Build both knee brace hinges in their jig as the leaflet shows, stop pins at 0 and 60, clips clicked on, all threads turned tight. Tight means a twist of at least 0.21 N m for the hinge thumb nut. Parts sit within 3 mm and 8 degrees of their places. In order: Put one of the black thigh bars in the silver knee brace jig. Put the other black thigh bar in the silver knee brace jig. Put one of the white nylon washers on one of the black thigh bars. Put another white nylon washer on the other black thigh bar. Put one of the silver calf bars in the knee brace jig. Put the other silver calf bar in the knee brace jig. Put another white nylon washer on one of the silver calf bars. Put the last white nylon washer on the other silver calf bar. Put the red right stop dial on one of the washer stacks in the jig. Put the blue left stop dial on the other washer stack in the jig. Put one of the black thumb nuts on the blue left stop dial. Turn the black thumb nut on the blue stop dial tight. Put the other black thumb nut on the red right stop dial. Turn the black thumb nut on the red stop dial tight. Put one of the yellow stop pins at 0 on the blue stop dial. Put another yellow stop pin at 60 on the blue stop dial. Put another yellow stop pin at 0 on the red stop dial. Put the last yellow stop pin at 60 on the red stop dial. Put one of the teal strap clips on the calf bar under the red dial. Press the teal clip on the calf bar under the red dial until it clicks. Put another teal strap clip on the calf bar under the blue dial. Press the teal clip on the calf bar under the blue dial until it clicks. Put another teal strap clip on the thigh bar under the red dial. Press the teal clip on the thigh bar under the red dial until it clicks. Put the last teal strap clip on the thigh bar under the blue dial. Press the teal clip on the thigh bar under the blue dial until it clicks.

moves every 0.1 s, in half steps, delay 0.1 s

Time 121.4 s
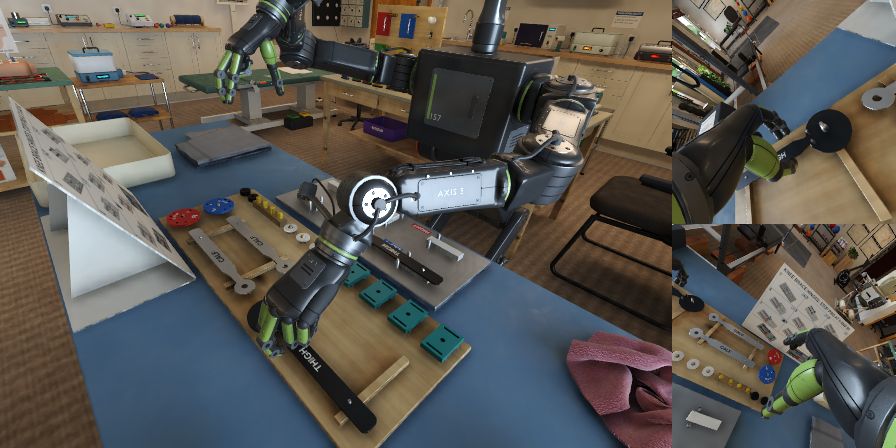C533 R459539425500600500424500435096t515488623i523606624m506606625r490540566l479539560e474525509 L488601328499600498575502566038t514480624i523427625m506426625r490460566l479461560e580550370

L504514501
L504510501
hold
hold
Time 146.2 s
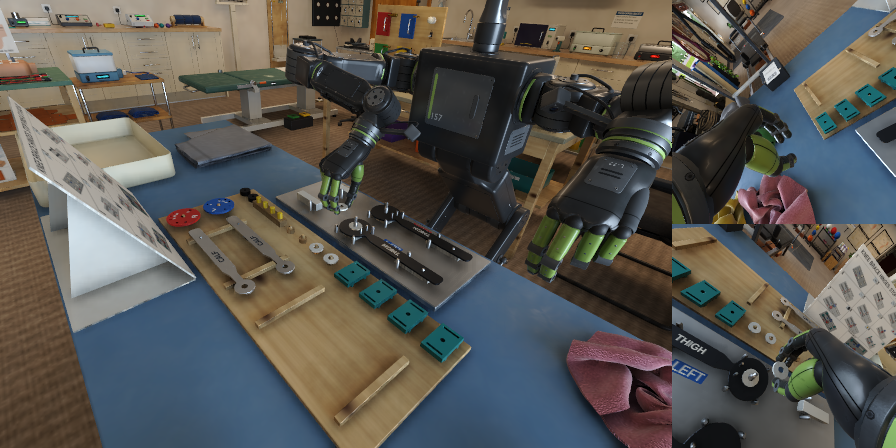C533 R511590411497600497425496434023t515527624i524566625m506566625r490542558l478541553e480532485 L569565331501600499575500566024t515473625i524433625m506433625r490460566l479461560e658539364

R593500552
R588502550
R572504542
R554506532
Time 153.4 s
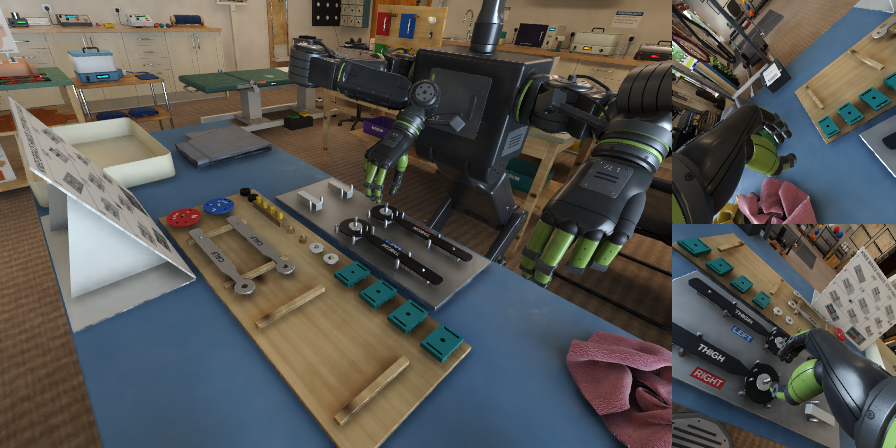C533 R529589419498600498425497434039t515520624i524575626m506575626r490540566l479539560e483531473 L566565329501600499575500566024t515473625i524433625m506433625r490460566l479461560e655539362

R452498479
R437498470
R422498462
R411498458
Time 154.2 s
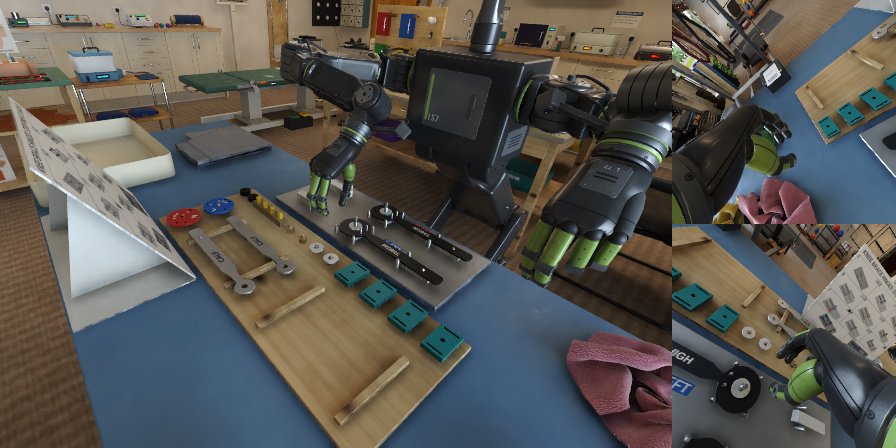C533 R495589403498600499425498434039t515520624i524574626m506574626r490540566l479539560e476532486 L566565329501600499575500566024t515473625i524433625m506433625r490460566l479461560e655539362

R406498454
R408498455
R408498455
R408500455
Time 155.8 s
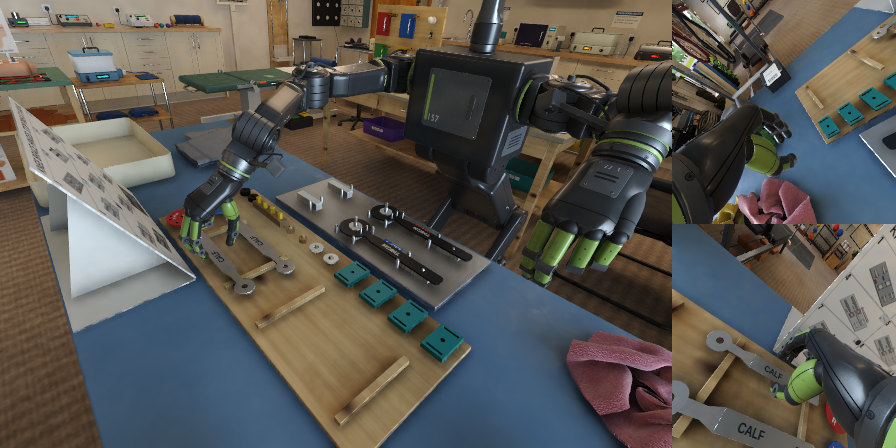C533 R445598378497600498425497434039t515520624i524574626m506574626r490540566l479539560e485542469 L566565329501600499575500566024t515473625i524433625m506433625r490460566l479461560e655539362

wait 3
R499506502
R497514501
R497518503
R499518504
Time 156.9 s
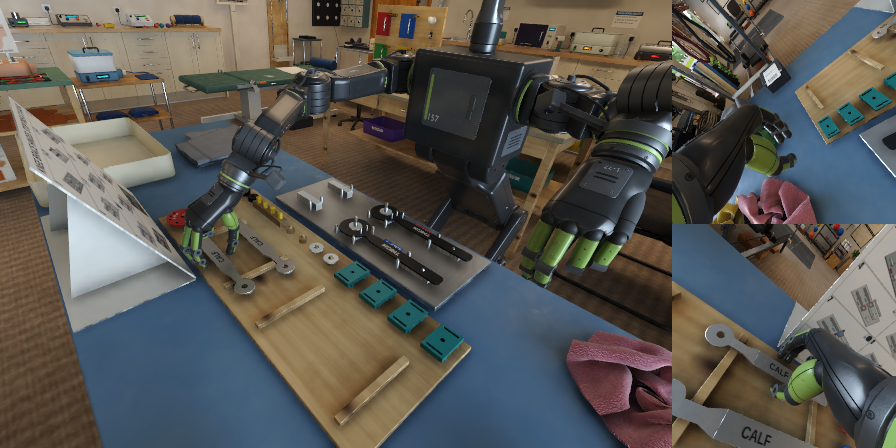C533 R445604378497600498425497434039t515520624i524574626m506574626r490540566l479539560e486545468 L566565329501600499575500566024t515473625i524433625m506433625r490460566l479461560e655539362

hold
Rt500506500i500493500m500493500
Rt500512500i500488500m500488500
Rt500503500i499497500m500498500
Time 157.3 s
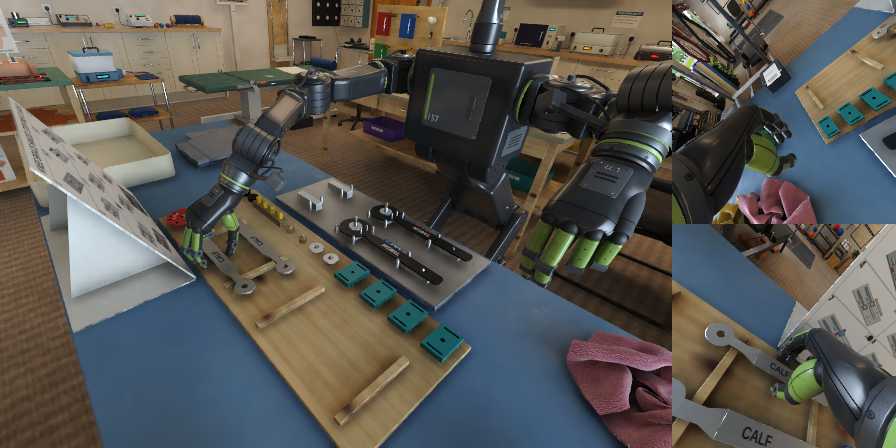C533 R445604378497600498425497434027t515525624i524567626m506567626r490540566l479539560e486545468 L566565329501600499575500566024t515473625i524433625m506433625r490460566l479461560e655539362

Rt500506499i499497499m500497499r500500499l500500499
Rt501509498i499496499m500496498r500500497l500500497
Rt501511498i499494499m500493498l501500497
Rr500500497
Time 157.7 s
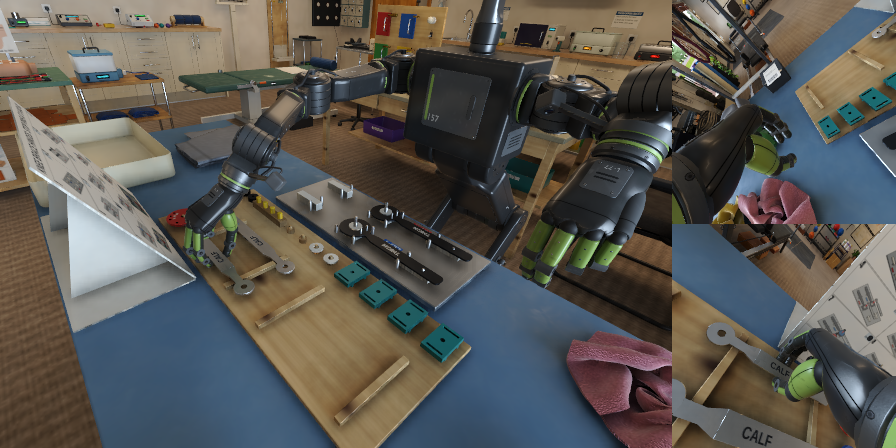C533 R445604378497600498425497434022t515528624i523565626m506565625r490540564l479539557e486545468 L566565329501600499575500566024t515473625i524433625m506433625r490460566l479461560e655539362

Rt501510497i500494498r500500497l501501497
hold
Rr500500497l500500498
Ri499495499r500500497l500500498
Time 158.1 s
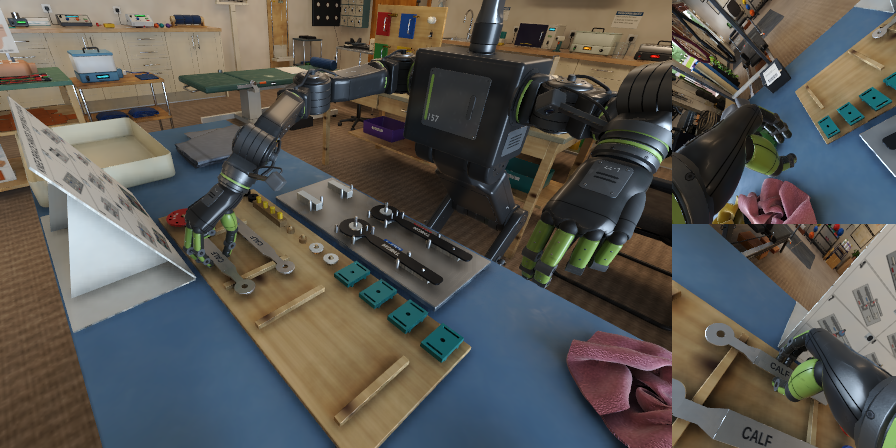C533 R445604378497600498425497434021t515528624i524565625m507565625r491540560l479540554e486545468 L566565329501600499575500566024t515473625i524433625m506433625r490460566l479461560e655539362

R501494503
R501486503
R502474505r499501498l500501498
R508458512
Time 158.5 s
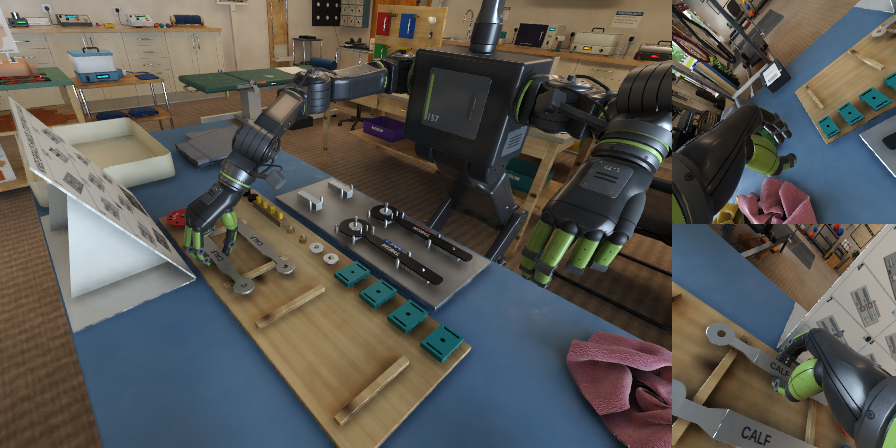C533 R445602378497600498425497434022t515528624i524565625m507565625r490540558l479540552e486544469 L566565329501600499575500566024t515473625i524433625m506433625r490460566l479461560e655539362

R520446521
R539448542r500502499l500501499
R560460561
R572476574
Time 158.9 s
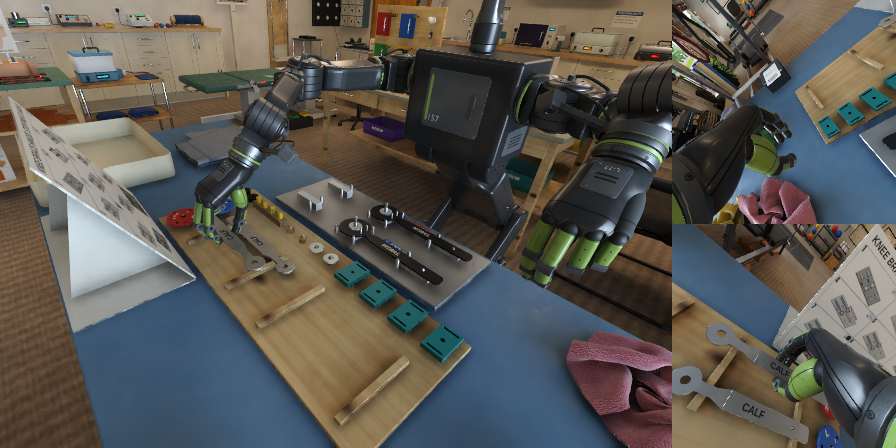C533 R453592386497600498425496434021t515528624i524565625m507565625r490542556l478542551e478537480 L566565329501600499575500566024t515473625i524433625m506433625r490460566l479461560e655539362

R578490579
R583496578
R583500578
R583500578 L499498502
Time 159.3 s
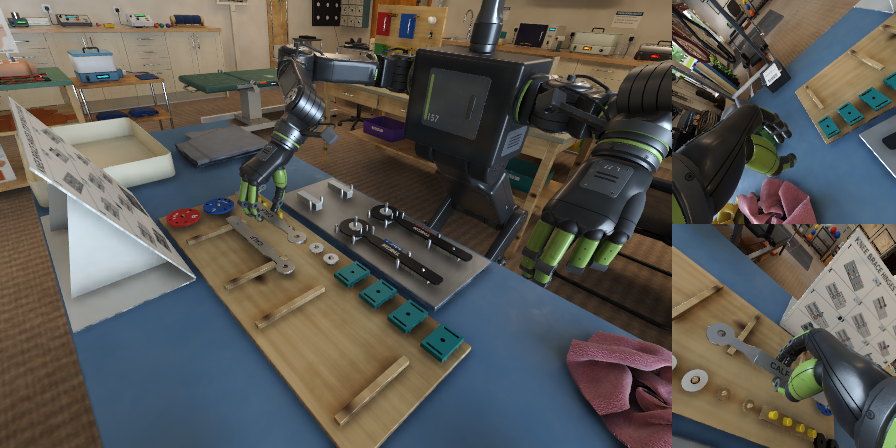C533 R471590402497600497425496434021t515528624i524565625m507565625r490542556l478542551e473533494 L566565329501600499575500566024t515473625i524433625m506433625r490460566l479461560e655539362

R582500580
R579500577
R576502574
R565502563
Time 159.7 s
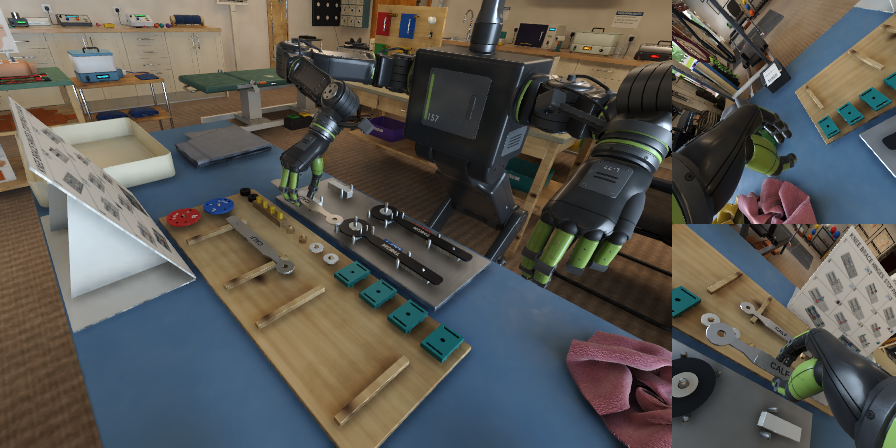C533 R488590418497600497425496434021t515528624i524565625m507565625r490542556l478542551e471532503 L566565329501600499575500566024t515473625i524433625m506433625r490460566l479461560e655539362

R551500551
R530504532
R512508513
R502506505
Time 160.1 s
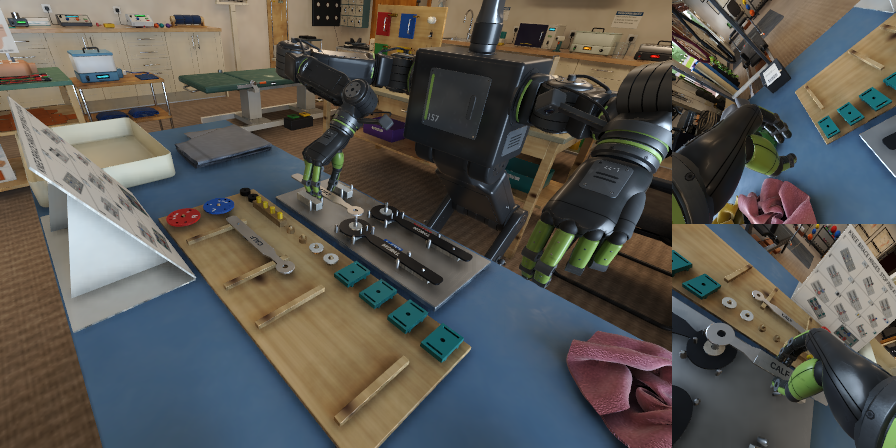C533 R496592425497600498425497434021t515528624i524565625m507565625r490542556l478542551e471533504 L566565329501600499575500566024t515473625i524433625m506433625r490460566l479461560e655539362

R501502503
hold
hold
hold
hold
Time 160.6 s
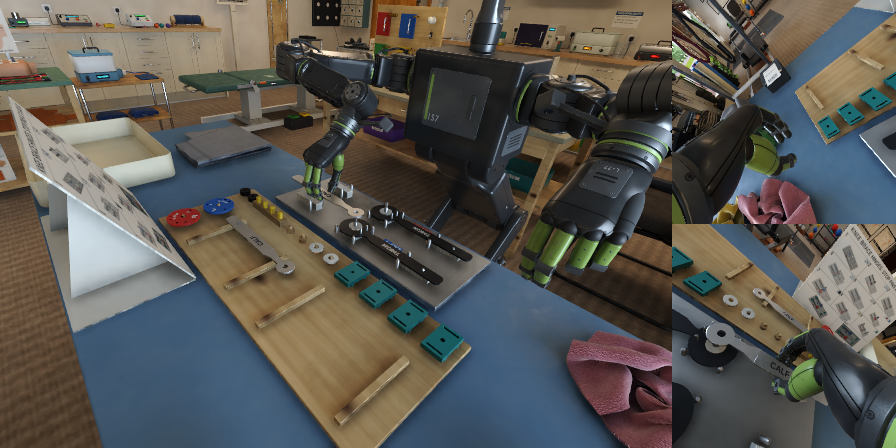C533 R496592425498600498425497434021t515528624i524565625m507565625r490542556l478542551e471533504 L566565329501600499575500566024t515473625i524433625m506433625r490460566l479461560e655539362

hold
R501500503
R501504503498500499500
R501506503
R500508504497498501500
R501518503
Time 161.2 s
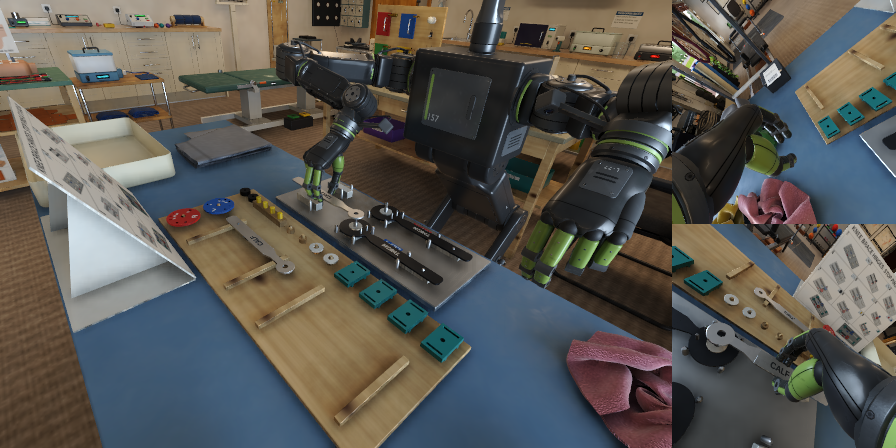C533 R496594425498600497425496433021t515528624i524565625m507565625r490542556l478542551e471534504 L566565329501600499575500566024t515473625i524433625m506433625r490460566l479461560e655539362

R501528503
R501522503
R501508503
R499500502
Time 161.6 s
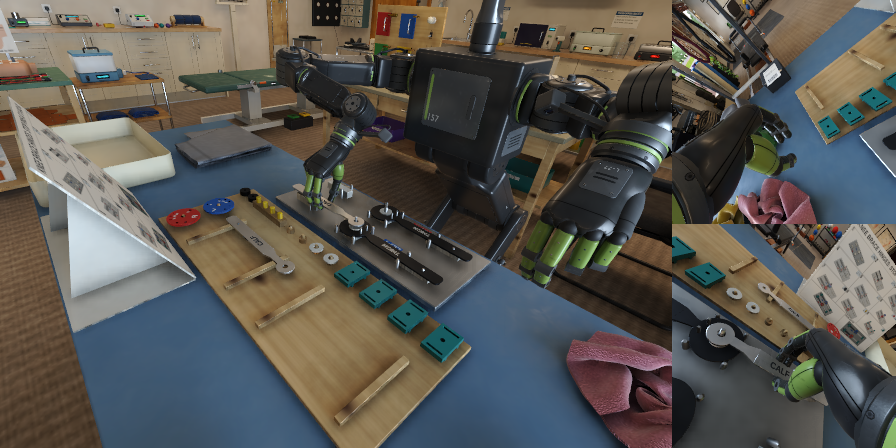C533 R496598425498600497426496433021t515528624i524565625m507565625r490542556l478542551e471537504 L566565329501600499575500566024t515473625i524433625m506433625r490460566l479461560e655539362

hold
hold
hold
R501500503500502500500
R500504504
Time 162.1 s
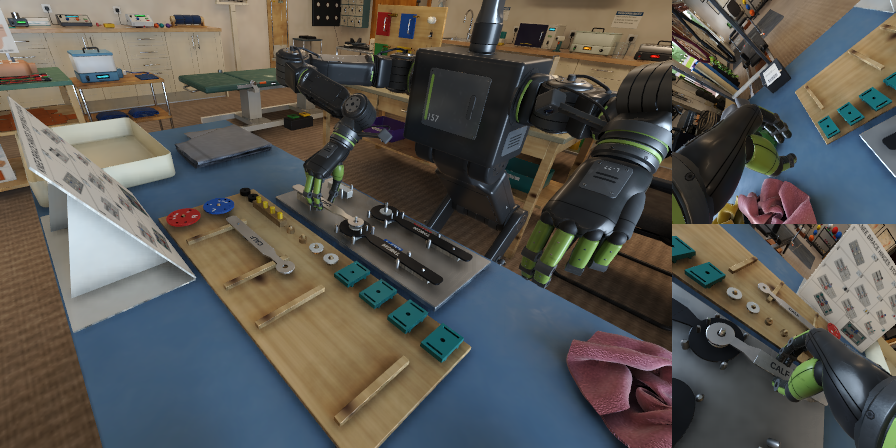C533 R496598425498600497426496433021t515528624i524565625m507565625r490542556l478542551e471537504 L566565329501600499575500566024t515473625i524433625m506433625r490460566l479461560e655539362

R500508504
R500508504
R501506503
R499502502
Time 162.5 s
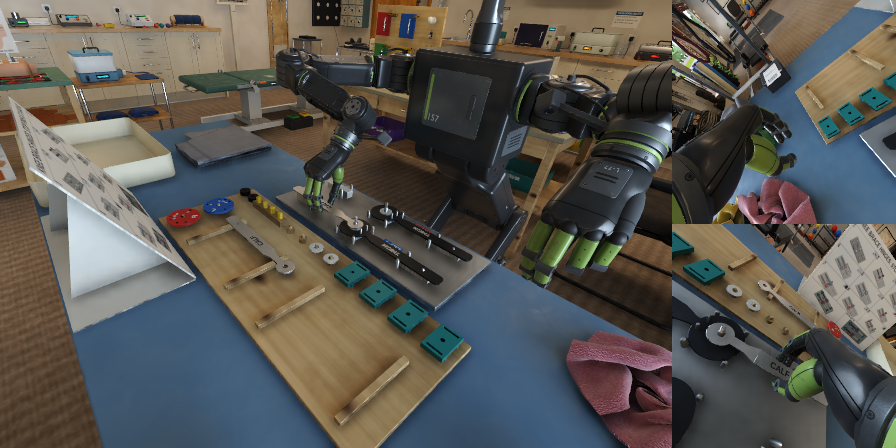C533 R496600425498600497425496434021t515528624i524565625m507565625r490542556l478542551e471538504 L566565329501600499575500566024t515473625i524433625m506433625r490460566l479461560e655539362

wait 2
Rt500505499i500497499m500497499
Rt500501500i500500501m500500501
Rt500498500i500502500m500502500
Rt500497500i500504500m500504500
hold
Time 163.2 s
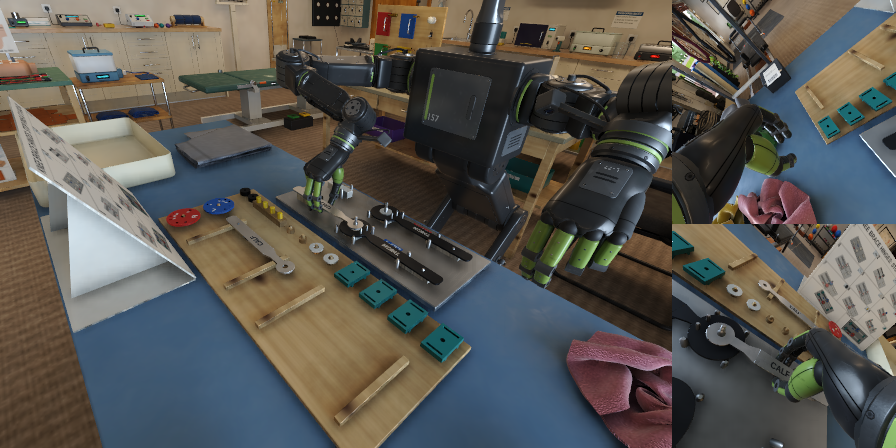C533 R496601425498600497425496434025t515526624i524566626m507567626r490542556l478542551e471538504 L566565329501600499575500566024t515473625i524433625m506433625r490460566l479461560e655539362

Ri500503500
R501498503m500501500r500498503l500499501
Rr500498506l500498505
Rt500499500l500499504
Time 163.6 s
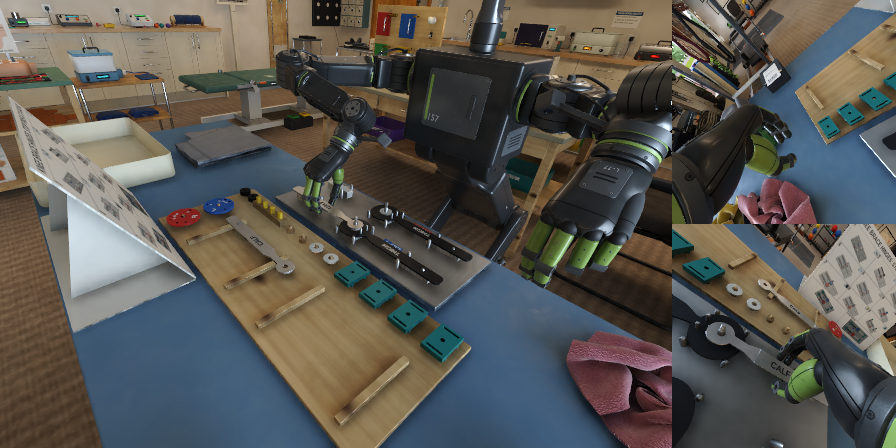C533 R496601425498600497425496434030t515525624i524570626m507569625r490541558l478541551e471538504 L566565329501600499575500566024t515473625i524433625m506433625r490460566l479461560e655539362

Rl501499506
Rr500500502
Rr500500502l501499504
Rr500500502l500500502
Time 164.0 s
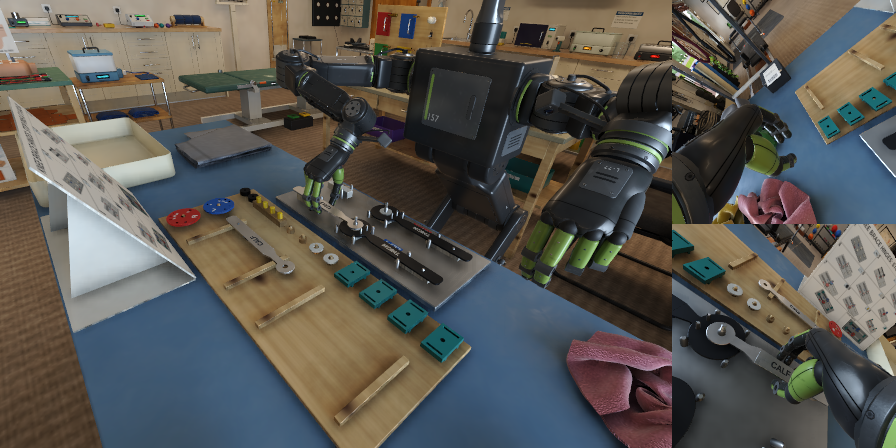C533 R496601425498600497425496434030t515524624i524570626m507570625r490540563l479539558e471538504 L566565329501600499575500566024t515473625i524433625m506433625r490460566l479461560e655539362

R499492502t500496501i500503500m500504500r500500502l500500501
R499478502r500500502
R493464495t500497500
R483454484i500501500
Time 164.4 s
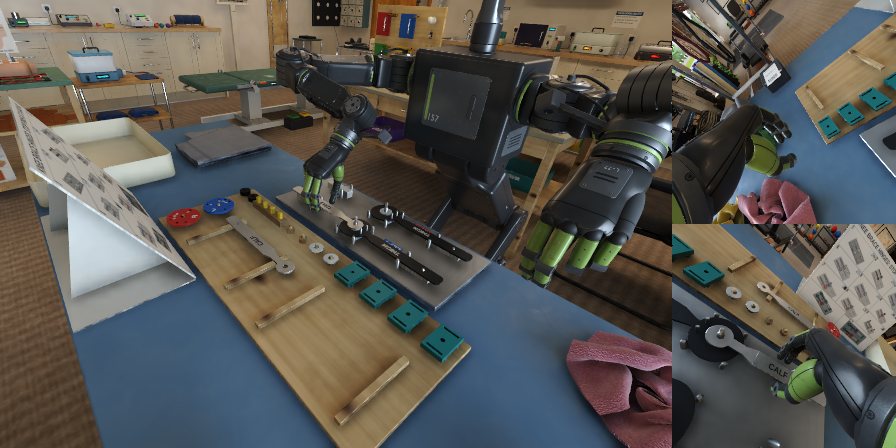C533 R496597425497600497425496434037t515521625i524573626m507573625r490540566l479539559e471536504 L566565329501600499575500566024t515473625i524433625m506433625r490460566l479461560e655539362

R463456468i500501500
R445470450
R434482439
R431490436500500500500
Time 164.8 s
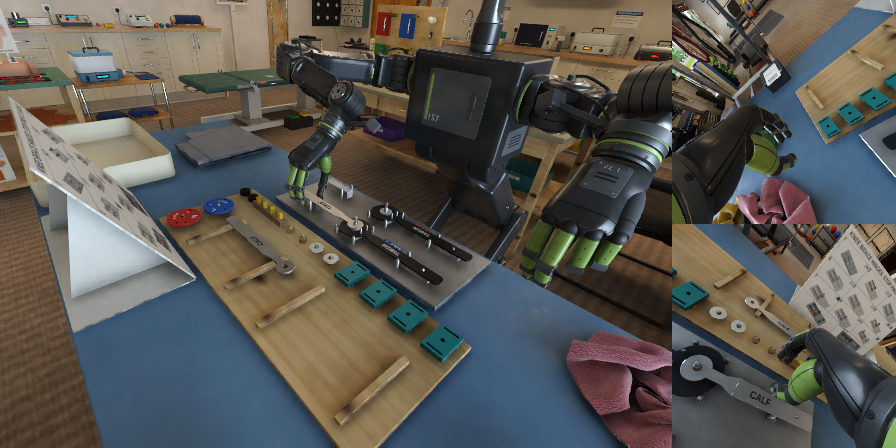C533 R485590415498600497425496434038t515520624i524574626m507573625r490540566l479539559e471533501 L566565329501600499575500566024t515473625i524433625m506433625r490460566l479461560e655539362

R429494435
R431500436500500500500
R433506436
R434512439499502502500
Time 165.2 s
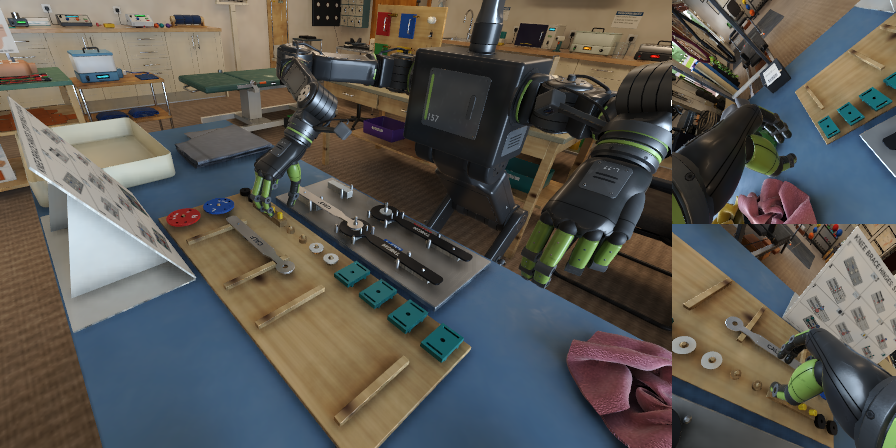C533 R469591400498600498425498434038t515520624i524574626m507573625r490540566l479539559e473534493 L566565329501600499575500566024t515473625i524433625m506433625r490460566l479461560e655539362

R446522452
R467534470
R484534487
R494524498
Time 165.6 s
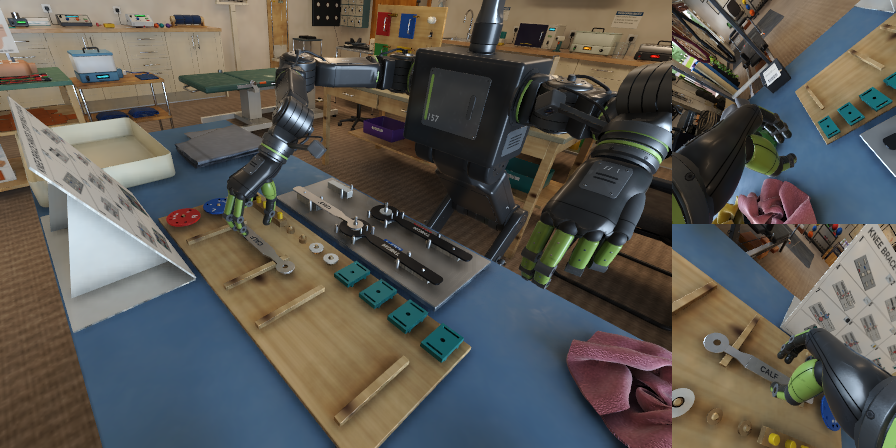C533 R461597392497600499424497435038t515520624i524574626m507573625r490540566l479539559e476538486 L566565329501600499575500566024t515473625i524433625m506433625r490460566l479461560e655539362

R499512502
hold
R501500503500500500500
hold
hold
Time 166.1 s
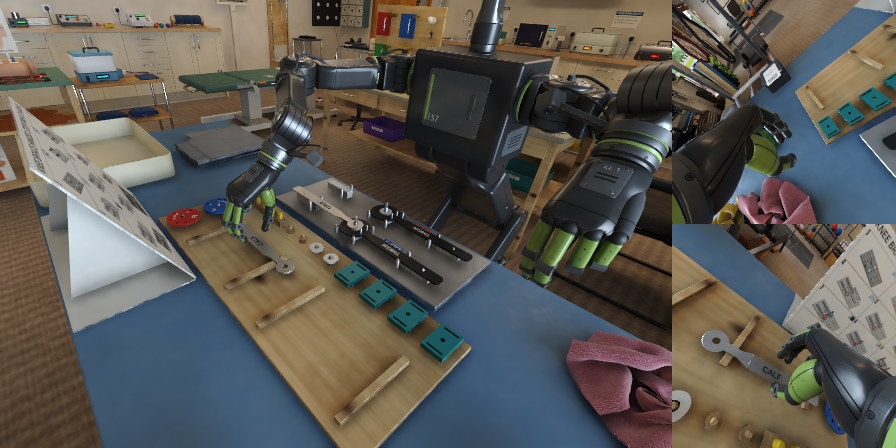C533 R460599392497600498425497434038t515520624i524574626m507573625r490540566l479539559e476539486 L566565329501600499575500566024t515473625i524433625m506433625r490460566l479461560e655539362

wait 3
R501504503
R503512503
R503518503
R504518501500498500500
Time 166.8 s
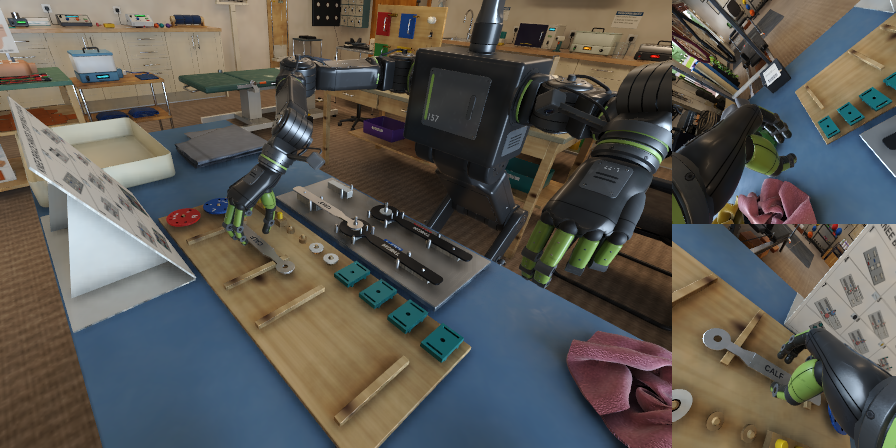C533 R461601392497600498425497434038t515520624i524574626m507573625r490540566l479539559e476541485 L566565329501600499575500566024t515473625i524433625m506433625r490460566l479461560e655539362

R501514503
R499508502
R499504502
hold
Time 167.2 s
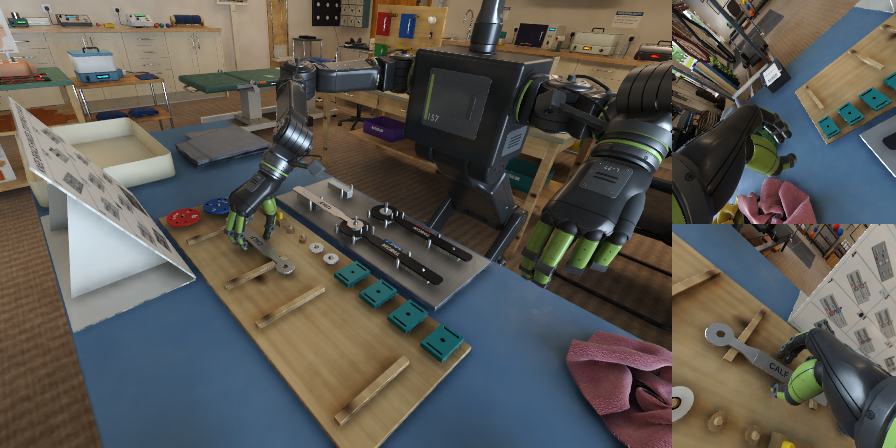C533 R461604392497600498425497434038t515520624i524574626m507573625r490540566l479539559e476542485 L566565329501600499575500566024t515473625i524433625m506433625r490460566l479461560e655539362

hold
Rt500506500i500493500m500494500
Rt500501500i500498500m500499500
Rt501506499i500496499m500497499r500500499l500500499
Rt500504500i500494500m500494500r500500501l500500501
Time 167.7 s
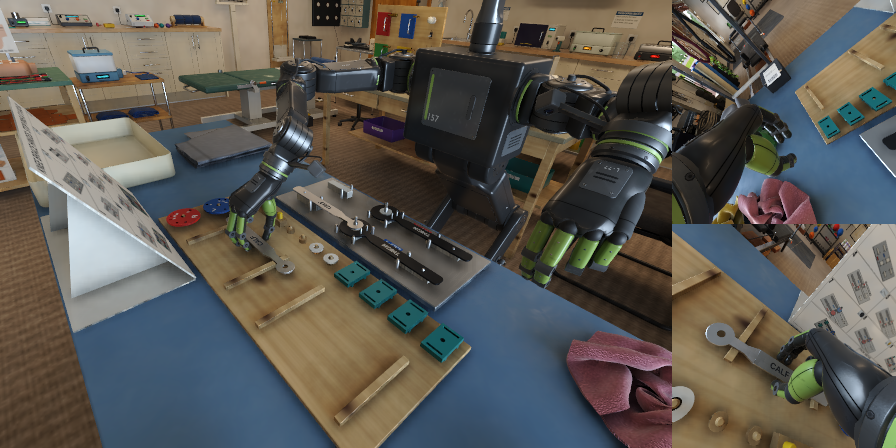C533 R461604392497600498425497434032t515523624i524570626m507571625r490540566l479539559e476542485 L566565329501600499575500566024t515473625i524433625m506433625r490460566l479461560e655539362

Rt500503500i500495500m500495500
Rt500502500i500495500m500495500r500500501l500500501
Rt500499500i500499500m500499500
Rt500504499i499497499m500498499r500500499l500500499
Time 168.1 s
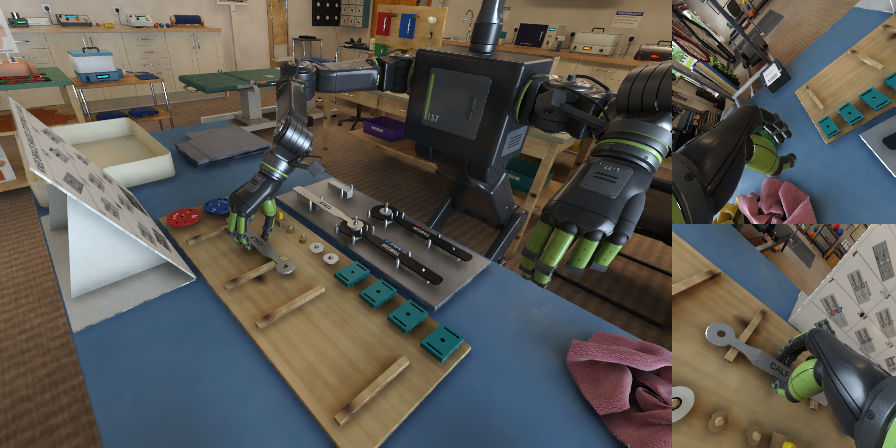C533 R461604392497600498425497434024t515526624i524565626m507565625r490540566l478539560e476542485 L566565329501600499575500566024t515473625i524433625m506433625r490460566l479461560e655539362

Rt501509498i499496498m499496498r500500497l501500497
Rt501511498i499495499
Rr500500497l501501497
Rm500496499r500500497l501500497
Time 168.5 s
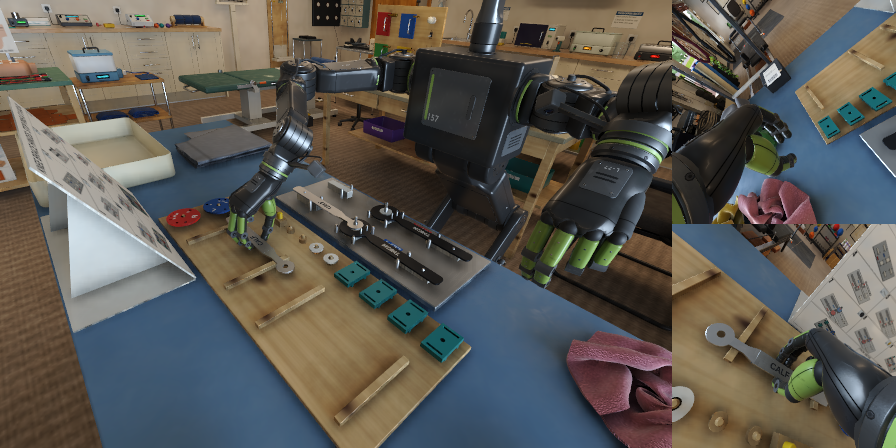C533 R461604392497600499425497434022t515528624i523565625m506565625r490540564l479539557e476542485 L566565329501600499575500566024t515473625i524433625m506433625r490460566l479461560e655539362

Ri500494499r500500497
Rr500500497l500500498
hold
R501496503i499495498r500501497l500500498
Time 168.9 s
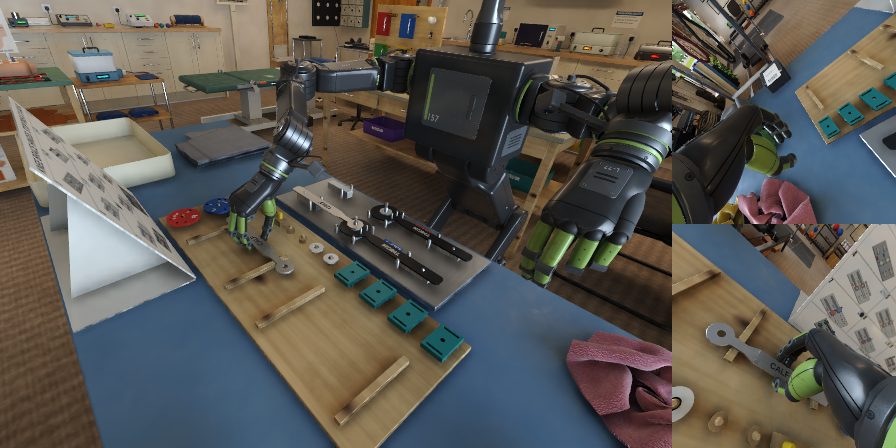C533 R461604392497600498425497434022t515528624i524564626m506565625r490540560l479540554e476542485 L566565329501600499575500566024t515473625i524433625m506433625r490460566l479461560e655539362

R501488503
R500476504l500501498
R507460509r499501498
R519448518
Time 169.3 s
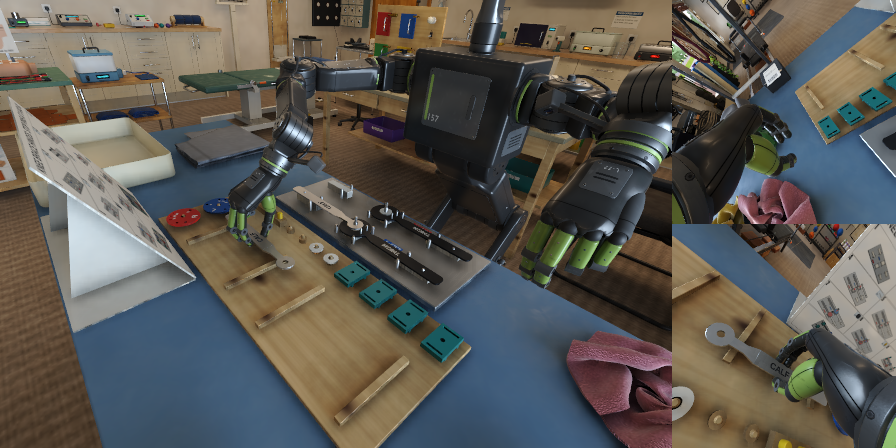C533 R462600393497600498425497434022t515527624i524564625m506565625r490541557l479540552e476540486 L566565329501600499575500566024t515473625i524433625m506433625r490460566l479461560e655539362

R538450539
R556458559t500509498r500502499l500501499
R569474569
R572486572
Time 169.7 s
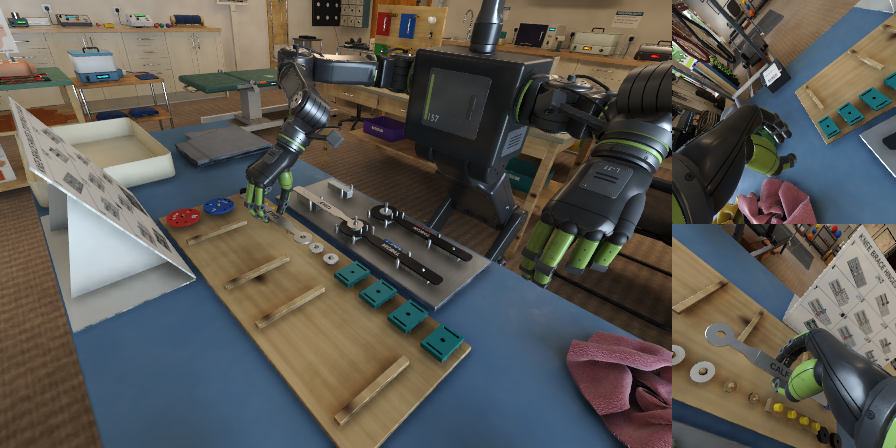C533 R473591403497600498425496434022t515527624i524564625m506565625r490543556l478542551e473534495 L566565329501600499575500566024t515473625i524433625m506433625r490460566l479461560e655539362

R574496573
R574498573501502498500
R574500573
R574500573
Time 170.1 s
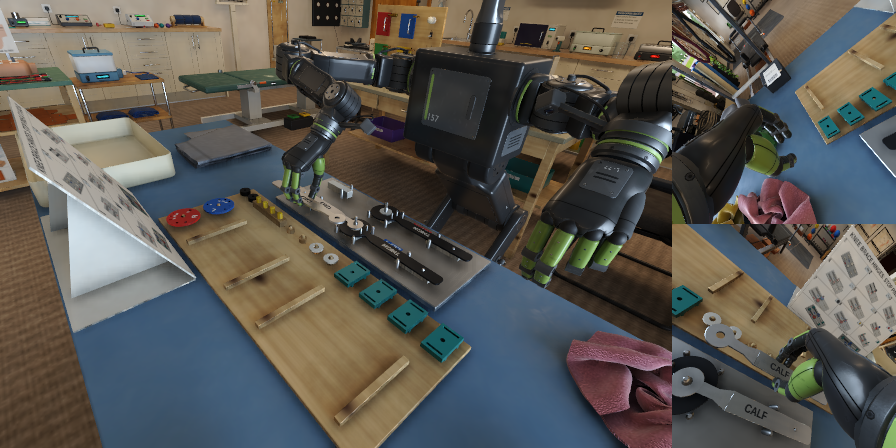C533 R489590418497600497425496435022t514527624i524564625m506565625r490543556l478542551e471533502 L566565329501600499575500566024t515473625i524433625m506433625r490460566l479461560e655539362

R574500573
R575500571e502490501
R573500570e502492494
R568500566
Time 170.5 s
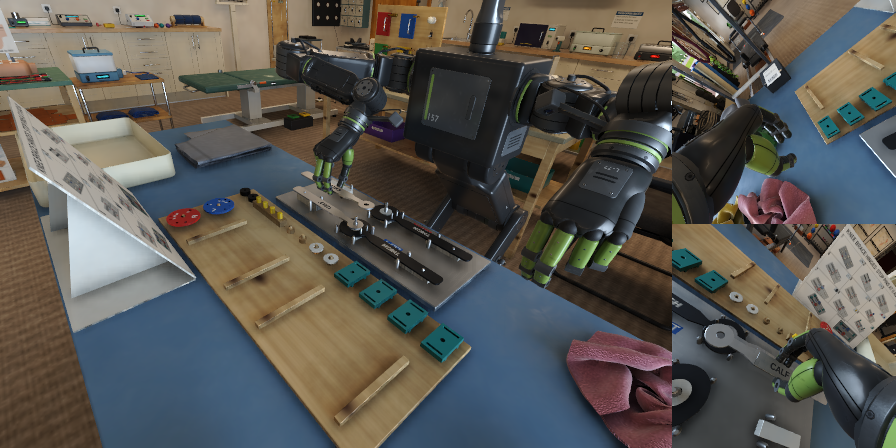C533 R505591433497600497425496435022t514527624i524564625m506565625r490543556l478542551e471532504 L566565329501600499575500566024t515473625i524433625m506433625r490460566l479461560e655539362

R556498555
R536500534
R516500515
R505500504
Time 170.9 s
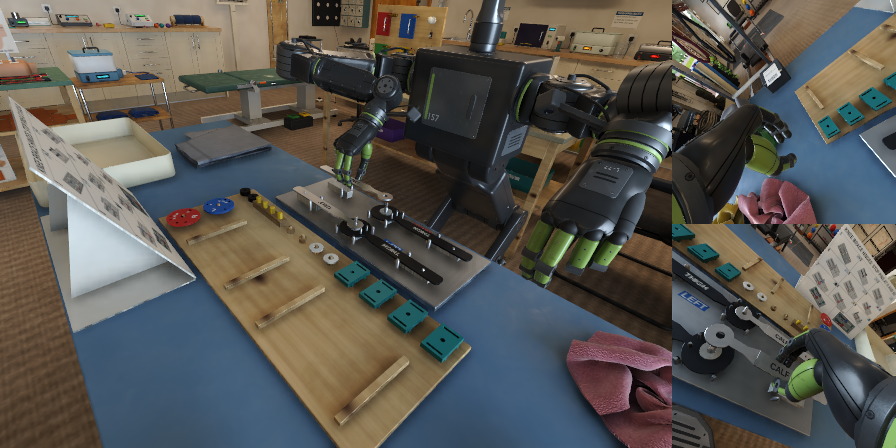C533 R514591441498600498424497435022t514527624i524564625m506565625r490543556l478542551e471532501 L566565329501600499575500566024t515473625i524433625m506433625r490460566l479461560e655538362

hold
hold
B499500500
B494500500
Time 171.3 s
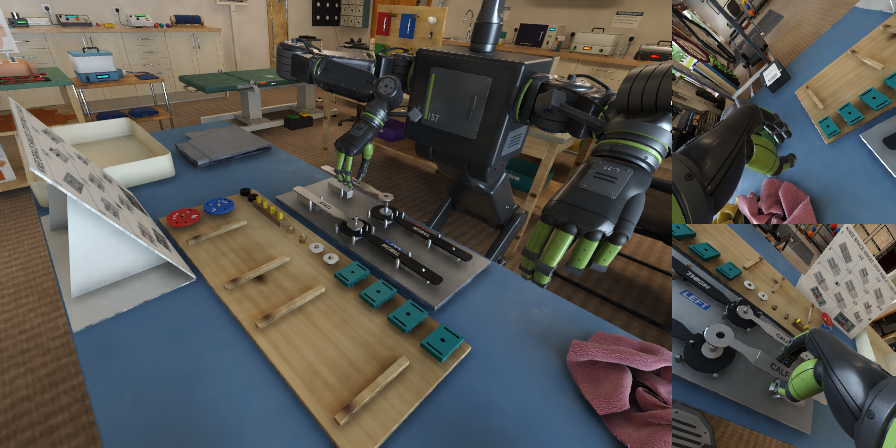C533 R514591441498600498424497435022t514527624i524564625m506565625r490543556l478542551e471532501 L566565329501600499575500566024t515473625i524433625m506433625r490460566l479461560e655538362

B488500500
Rt502510498 B488500500
hold
hold
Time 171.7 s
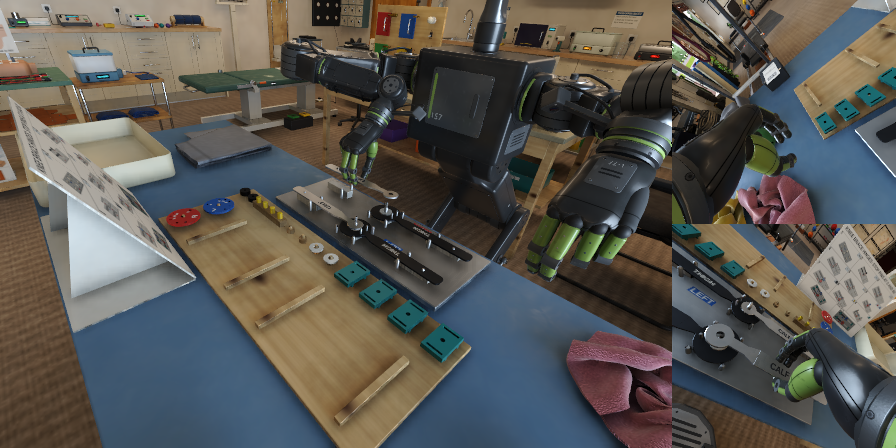C533 R518590444498600498425497434022t515528624i524564625m506565625r490543556l478542551e474532504 L570564332501600499575500567024t515473625i524433625m506433625r490460566l479461560e658538365

R493502497
hold
hold
hold
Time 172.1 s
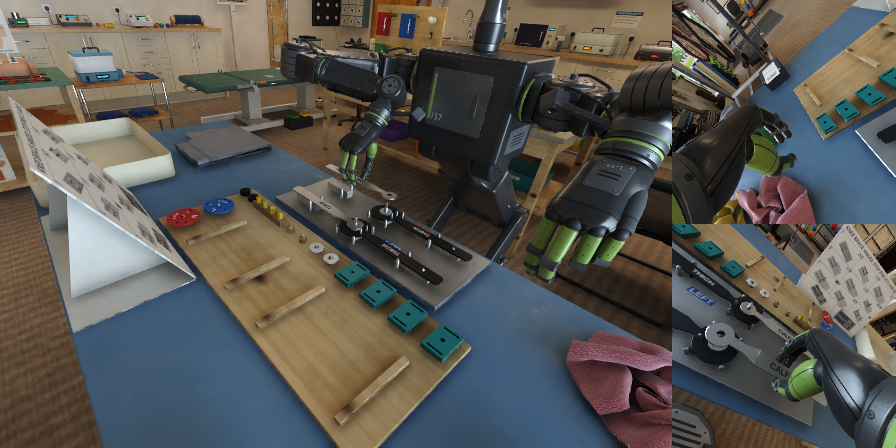C533 R517591443498600498424497435022t515528624i524564625m506565625r490543556l478542551e474532504 L569565331501600499575499566024t515473625i524433625m506433625r490460566l479461560e658538364

hold
hold
hold
R496502500
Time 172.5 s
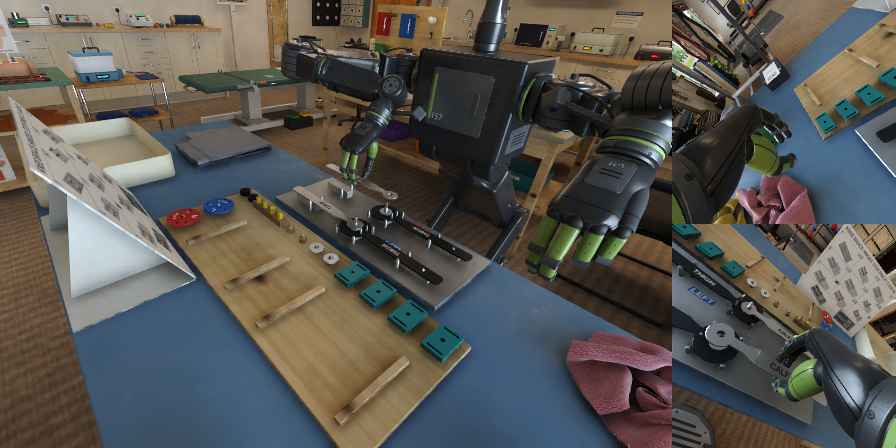C533 R517591443498600498424497434022t515528624i524564625m506565625r490543556l478542551e474532504 L569565331501600499575500566024t515473625i524433625m506433625r490460566l479461560e658538365

R493504497
R493504497
R494502498
hold
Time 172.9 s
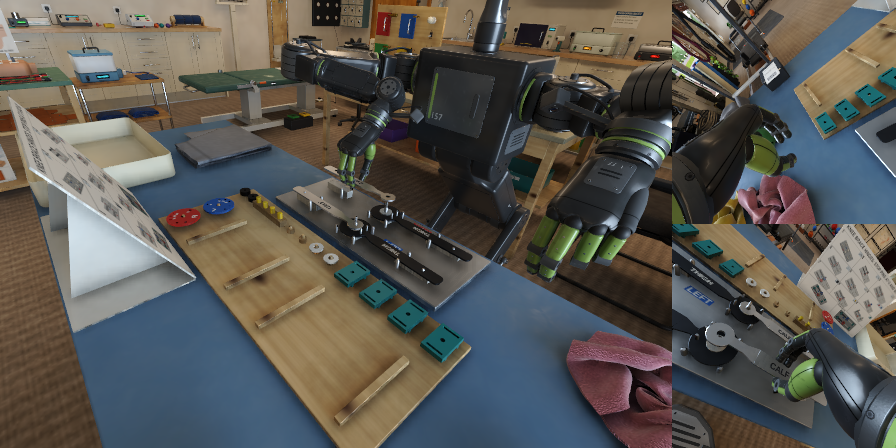C533 R515592442498600498424497434022t515528624i524564625m506565625r490543556l478542551e474533505 L569565331501600499575500566024t515473625i524433625m506433625r490460566l479461560e658538365

hold
R499498502
hold
Rt500510497
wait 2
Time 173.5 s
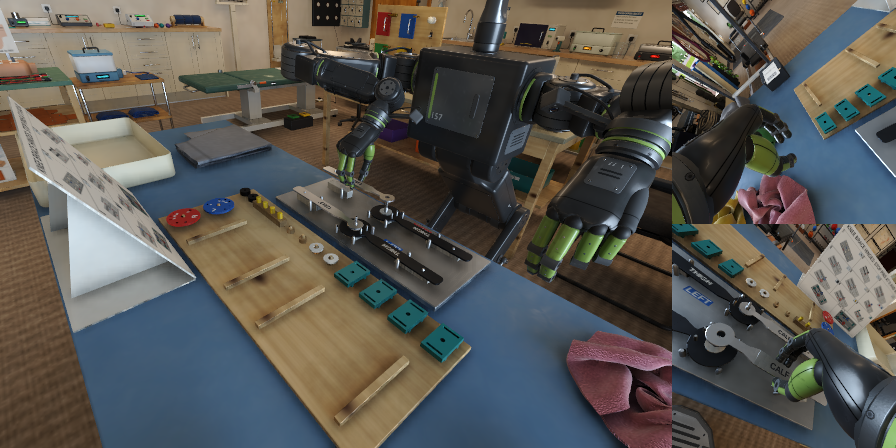C533 R515592442498600498424497435022t515528624i524564625m506565625r490543556l478542551e474533505 L569565331501600499575500566024t515473625i524433625m506433625r490460566l479461560e658538365

hold
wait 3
R501502503499502502500
R503506503501504503500
R504506501501504503500
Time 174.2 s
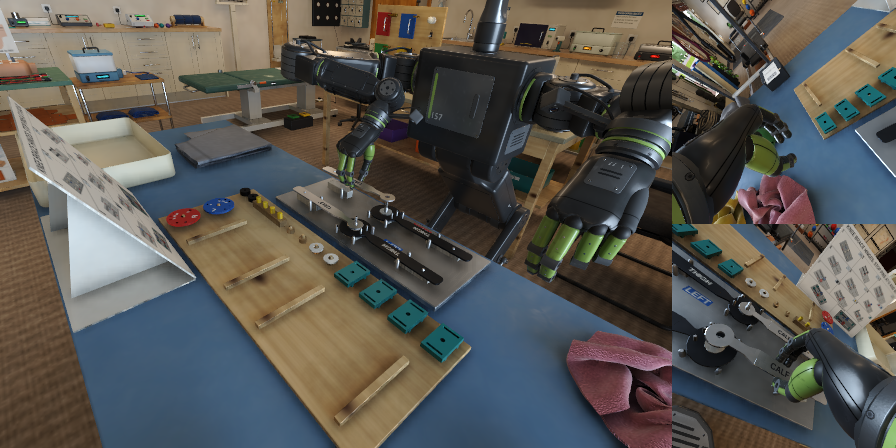C533 R515593442497600498424497435021t514528624i524564625m506565625r490543556l478542551e474534503 L569565331501600499575500566024t515473625i524433625m506433625r490460566l479461560e658538365

R502508501501502503500
R501520503
R501528503
R501520503
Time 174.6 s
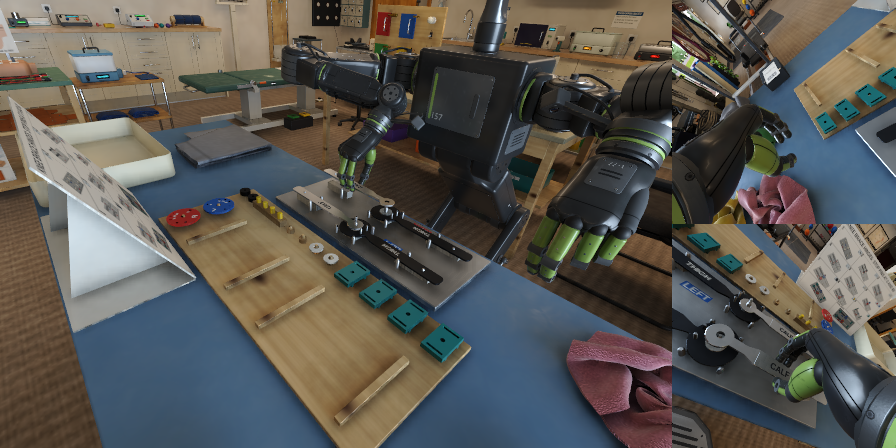C533 R516596442496600499423496436021t514528624i524564625m506565625r490543556l478542551e475536501 L569565331501600499575500566024t515473625i524433625m506433625r490460566l479461560e658538365

R499508502
hold
hold
R500498504
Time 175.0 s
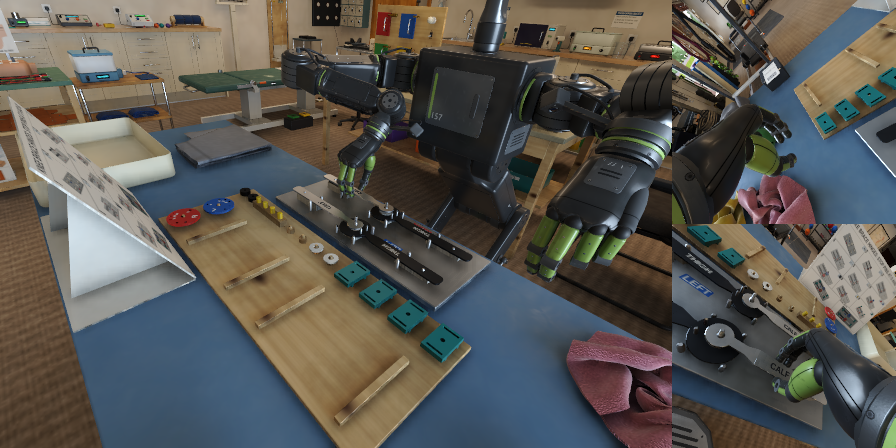C533 R516598442496600499423496436021t514528624i524564625m506565625r490543556l478542551e475537501 L569565331501600499575500566024t515473625i524433625m506433625r490460566l479461560e658538365

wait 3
R499500502
R500506500500502500500
R500508500
R501508503
